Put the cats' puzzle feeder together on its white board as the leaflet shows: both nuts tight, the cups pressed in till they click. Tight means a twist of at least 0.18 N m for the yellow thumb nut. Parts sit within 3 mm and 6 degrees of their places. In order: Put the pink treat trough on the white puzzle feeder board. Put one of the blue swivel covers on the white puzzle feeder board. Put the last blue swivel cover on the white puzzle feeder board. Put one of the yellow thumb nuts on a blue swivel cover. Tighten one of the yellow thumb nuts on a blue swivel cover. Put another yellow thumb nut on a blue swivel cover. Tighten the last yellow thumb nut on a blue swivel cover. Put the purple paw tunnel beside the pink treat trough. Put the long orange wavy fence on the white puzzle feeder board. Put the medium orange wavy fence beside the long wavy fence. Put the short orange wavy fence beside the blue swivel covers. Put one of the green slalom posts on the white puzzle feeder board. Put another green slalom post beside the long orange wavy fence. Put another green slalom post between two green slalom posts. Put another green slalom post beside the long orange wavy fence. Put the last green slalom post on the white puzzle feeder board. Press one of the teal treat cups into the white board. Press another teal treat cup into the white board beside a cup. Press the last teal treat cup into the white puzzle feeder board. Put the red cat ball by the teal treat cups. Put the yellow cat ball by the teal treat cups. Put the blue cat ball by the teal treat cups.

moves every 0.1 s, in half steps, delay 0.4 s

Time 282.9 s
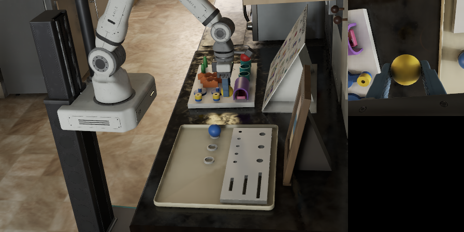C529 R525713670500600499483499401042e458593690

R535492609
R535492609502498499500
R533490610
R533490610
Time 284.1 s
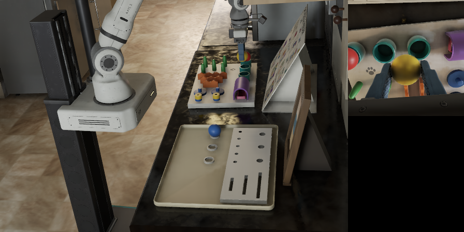C529 R545711736500600499484499401042e471601716

R499506498
hold
hold
hold
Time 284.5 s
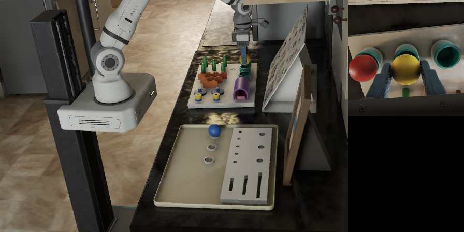C529 R547718742500600500484500401042e475605720

R500502500
R500506500
R499510498
R497512500
R497512500
R498512501
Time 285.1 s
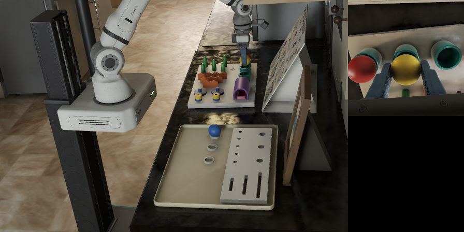C529 R547719742500600500484500401042e475605720

R500512500
R500508500
hold
hold
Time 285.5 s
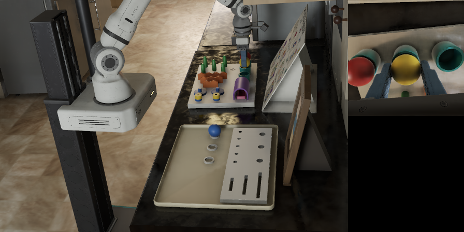C529 R547721742500600500484500401042e476605720

R500500500498500501516
hold
hold
hold
R500500500
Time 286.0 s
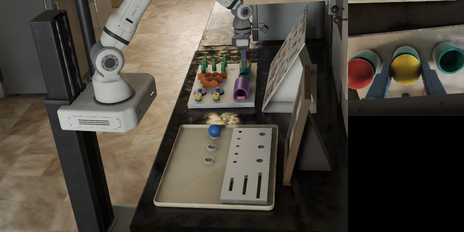C529 R547723742500600500484500401042e477606721

hold
R500494500
R502482499502500499500
R500460497
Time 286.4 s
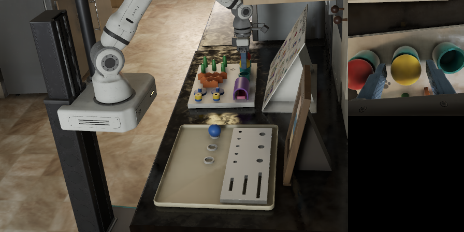C529 R547723742500600499484499401058e477606721

R498434494
R492422479
R483432450
R474458419
R467486400
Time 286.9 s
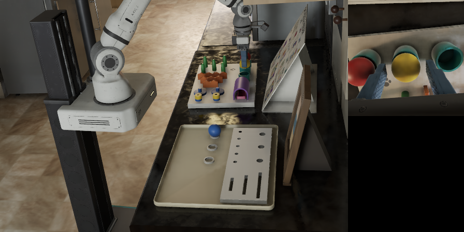C529 R547718741500600500484500401058e474603719

R462504391
R461510389
R461510389
R462510391
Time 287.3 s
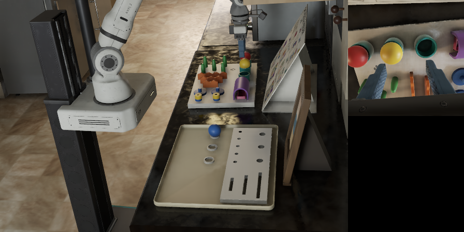C529 R543706730501600500484500401058e465597712

R462510391
R461510389
R461510389498502501500
R461510389
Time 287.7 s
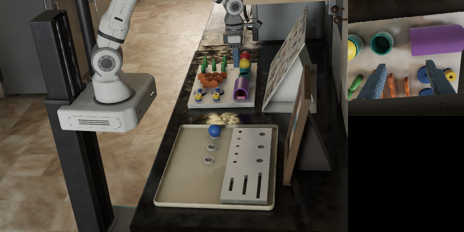C529 R536708710501600500484500401058e461594705

R462510391
R461510389
R461510389
R461510389
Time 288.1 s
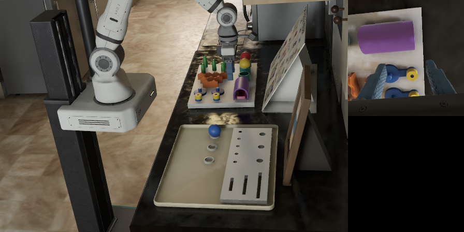C529 R528710685500600500483500401058e456592695

R462512391
R464514389
R465518394
R467526400
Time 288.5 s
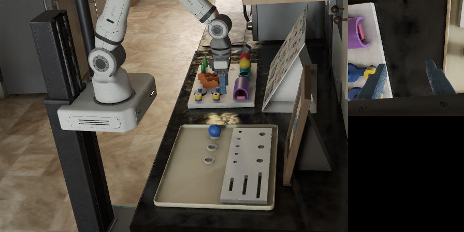C529 R520712662500600500483500401058e454592686

R474532419
R484534452
R496528481
hold
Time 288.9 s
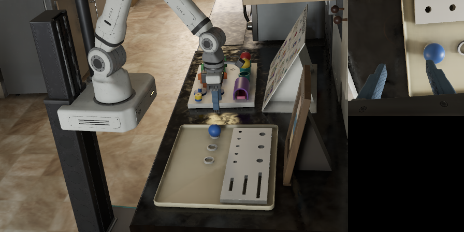C529 R513715643500600500483500401058e454594679

R500504500
hold
hold
R501512502500502500500
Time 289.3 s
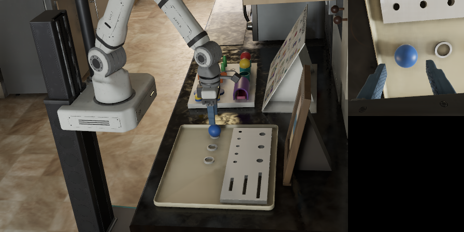C529 R509721632500600500483500401058e457597672

R501524502
R500540500
R500546500
R500544500
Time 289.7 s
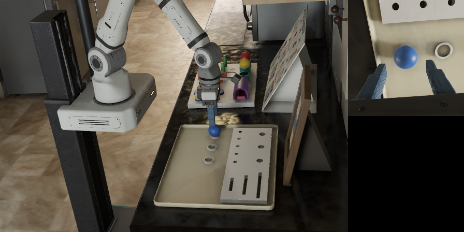C529 R509721632500600499483499401058e457597671

R500532500
R500518500
hold
hold
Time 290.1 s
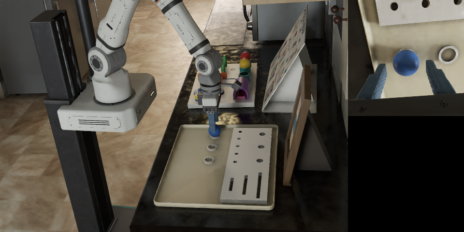C529 R509728632500600499482499402058e461600669

hold
R498498501500500500460
R498498501500500500460
R500500500500500500460
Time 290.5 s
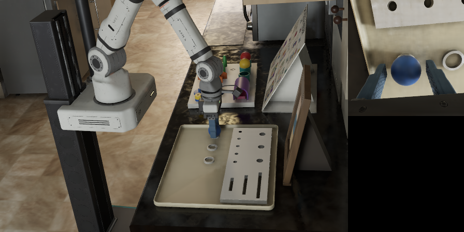C529 R510733632500600499482499402058e463602667

R500500500500500500460
R500500500500500500460
R500500500500500500490
R500492500500500500490
R503480500500500500490
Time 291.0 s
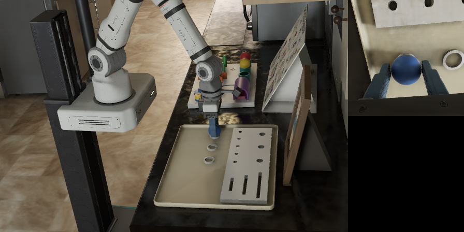C529 R509733632500600499482499402043e463602667

R508458511
R513434530
R521424557
R530436583
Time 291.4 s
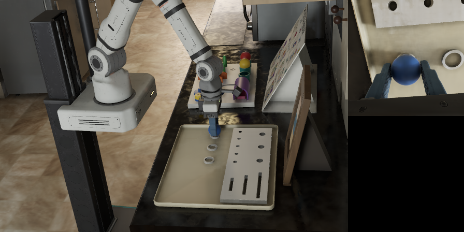C529 R510732632500600499482499402042e463602667

R538456599
R541472607
R542480611
R542486611503498500500
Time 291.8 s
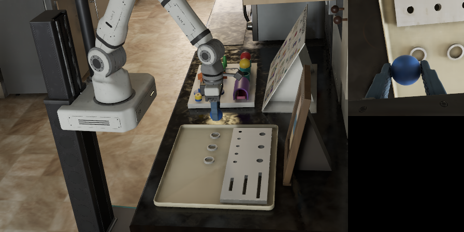C529 R513719640500600499482499402042e458596674

R543488613
R543488613
R543488613
R543488613
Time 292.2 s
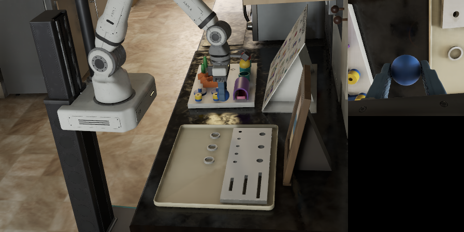C529 R521714662500600499482499402042e456593685

R544488612502498499500
R543490613
R543492613
R543498613
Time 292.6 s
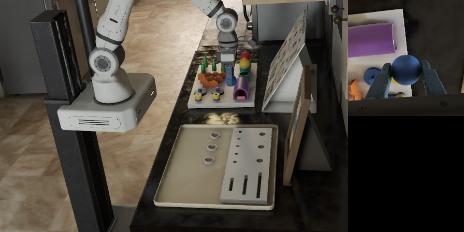C529 R531711687500600499483499401042e460593696

R540512605
R534532592
R525544566
R513544533
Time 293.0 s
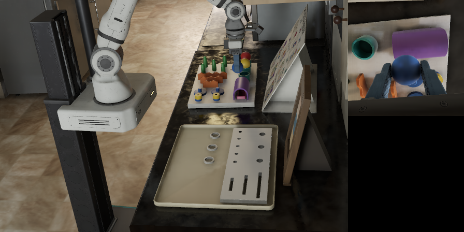C529 R539709710500600500484500401042e464596705

R504532509
hold
hold
hold
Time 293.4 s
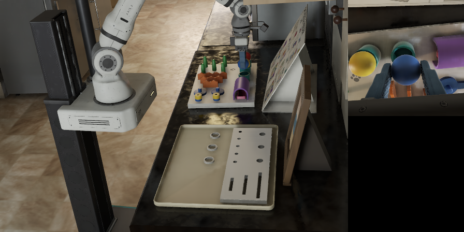C529 R544715724500600500484500401042e471600711

R500500500
R500504500
R498510501
R497512500497498500500
R497512500
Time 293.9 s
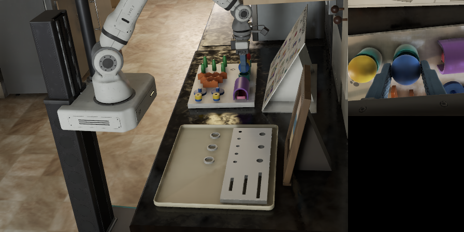C529 R544718724500600500484500401042e473602712

R500510500
R500512500
R500510500
hold
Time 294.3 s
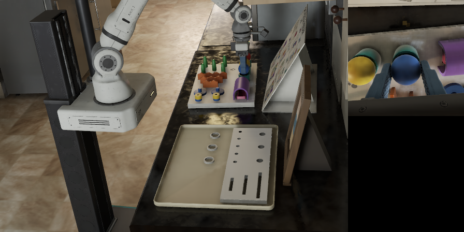C529 R544720724500600499484499401042e474602712

hold
R500500500500500500518
hold
hold
